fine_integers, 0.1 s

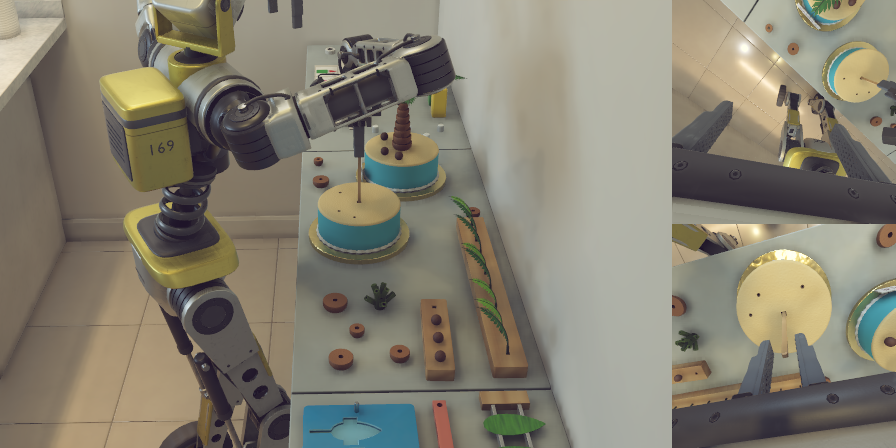R 362 -21 219, 0 0 -100, 47 88 0, 26. L 327 237 435, 0 0 -100, 0 -100 0, 110. Base. Camera -407 -1336 1001, 40 74 -54, 88 -48 -1
36218,-2079,21895,7636,30455,-34,2572,32654,23738,43506,31410,27,12,11000,0,0,0

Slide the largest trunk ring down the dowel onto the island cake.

35150,-2404,25695,7543,30652,36,2572,32658,23739,43486,31412,26,14,11000,-27,-1,0
